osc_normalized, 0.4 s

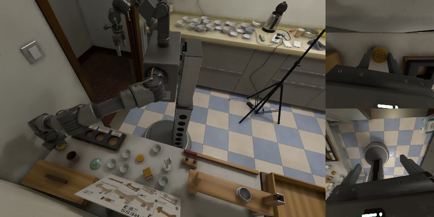R 353 -158 385, 0 0 -100, 0 -100 0, 110. L 665 427 22, 16 -7 -98, -40 -92 -1, 43. Base. Camera -23 770 924, 6 -63 -78, -99 -10 1

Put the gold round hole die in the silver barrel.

[0.000, 0.000, 0.000, 0.000, 0.000, 0.000, -1.00, -0.013, -0.001, 0.136, 0.000, 0.002, -0.014, 0.40, 0.000, 0.000, 0.000]
